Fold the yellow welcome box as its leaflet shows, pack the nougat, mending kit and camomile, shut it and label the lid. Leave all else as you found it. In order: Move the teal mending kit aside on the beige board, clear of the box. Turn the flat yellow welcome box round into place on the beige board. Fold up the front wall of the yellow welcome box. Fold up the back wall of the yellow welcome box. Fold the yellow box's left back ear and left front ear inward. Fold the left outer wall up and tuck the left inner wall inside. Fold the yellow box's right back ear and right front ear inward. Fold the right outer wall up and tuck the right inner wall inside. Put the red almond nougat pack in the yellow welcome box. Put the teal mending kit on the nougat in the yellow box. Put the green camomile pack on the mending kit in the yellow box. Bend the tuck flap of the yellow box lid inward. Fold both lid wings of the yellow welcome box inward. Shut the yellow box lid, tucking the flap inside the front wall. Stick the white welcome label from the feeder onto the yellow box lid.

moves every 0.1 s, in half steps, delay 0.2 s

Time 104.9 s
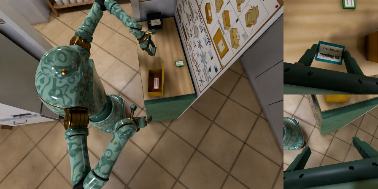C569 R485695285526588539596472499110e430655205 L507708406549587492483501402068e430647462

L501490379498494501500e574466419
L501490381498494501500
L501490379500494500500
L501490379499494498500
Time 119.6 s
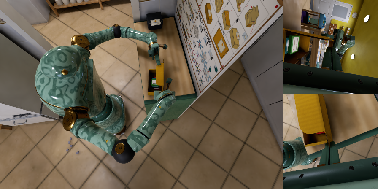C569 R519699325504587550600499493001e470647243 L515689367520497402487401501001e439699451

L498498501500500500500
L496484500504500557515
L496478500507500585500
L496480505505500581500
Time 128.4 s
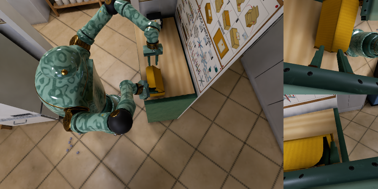C569 R510706331580558512517497402002e470627269 L505691365497594466401493489034e452634432

Le498494496
hold
R501504502499498503490
L496504502
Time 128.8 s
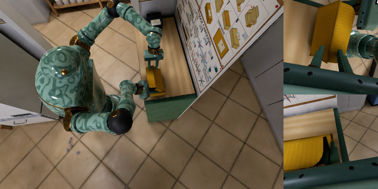C569 R510706331580558512517497402002e470627269 L505691362495594465401491489034e453634429

L489508501
L487510500
R500504500499500503519 L486510499
R501504497 L490506499
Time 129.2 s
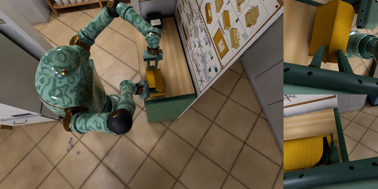C569 R510706331580558513518497402001e470627269 L503693362496594465401491489034e453634430

R499502494
R481498490499500510500
R459494488499500519500
R448486487498500526500
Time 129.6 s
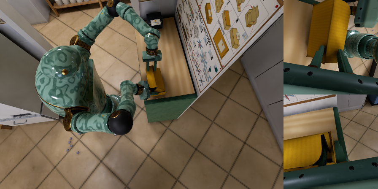C569 R510707330579560512518497402020e470628268 L502694362496594465401491489034e452634431

R448478485497500531500
R464476472495500537500
R483480457495496537513e469490430
R500494459492468518500e471504420
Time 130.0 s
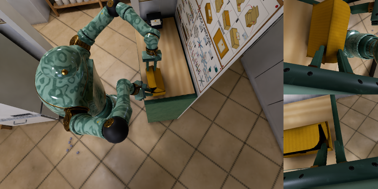C569 R500703326564576511518499402020e465624258 L502694362496594465401491489034e453634431

R509504475490432494522e478538405
R514510483490410481500e479568391
R514512483490408478513e475584391
R512510484490408478500e469580405
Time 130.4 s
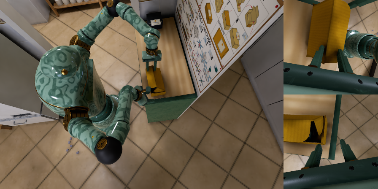C569 R501703319555579529556491418048e460631238 L502694362496594465401491489034e452634431

R512510484490412478514e467556431
R513508486493420479500e473530458
R512506489495430482500
R511504492494436485516e494530481
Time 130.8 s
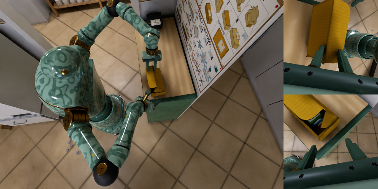C569 R503705316542574552589476461075e455642225 L502694362496594465401491489034e452634431

R516516496502444499500e512562489 Le500500500
R522530502512452518519e532580505
R530540509525468539500
R535542518532482555500
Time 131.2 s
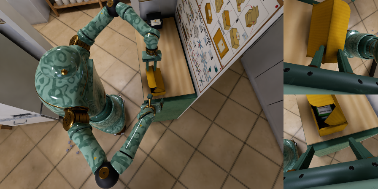C569 R508709315516573567597474505110e457654222 L502694362496594465401491489034e452634431

R523528517526492543500
R509510509513498516500
hold
hold
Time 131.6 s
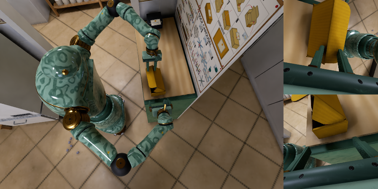C569 R513715317490562578599501511110e464665228 L502694362496594465401491489034e452634431

R498498501500500500500
hold
R501504511500498500500
R505514534502494499500
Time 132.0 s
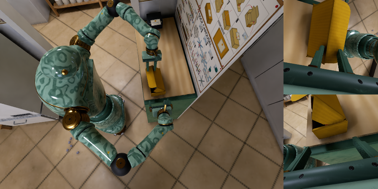C569 R513715317491561579599501511110e464665228 L502694362496594465401491489034e452634431

R504518553503494501500
R499514553503496501500
R493508545503500501500
R492506543
